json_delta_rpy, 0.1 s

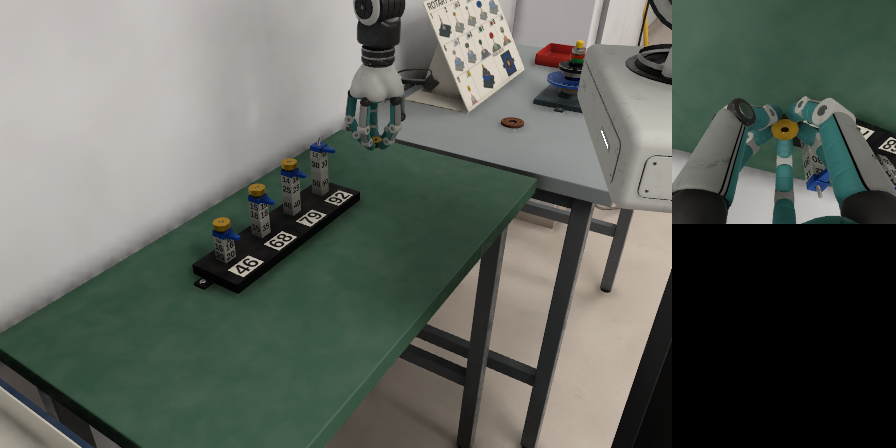R 469 -325 121, 0 0 -100, 81 59 0, 22, tips 0 -16 147, 17 -6 147, 11 17 146, -12 17 147, -18 -6 146. Base. Camera 295 741 599, 20 -83 -53, -97 -22 -2

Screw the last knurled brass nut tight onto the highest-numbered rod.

{"arm": {"position": {"x": 11.4, "y": 5.5, "z": 11.0}, "rotation": {"roll": 0.0, "pitch": -0.1, "yaw": 11.4}, "grip": 0.05}}
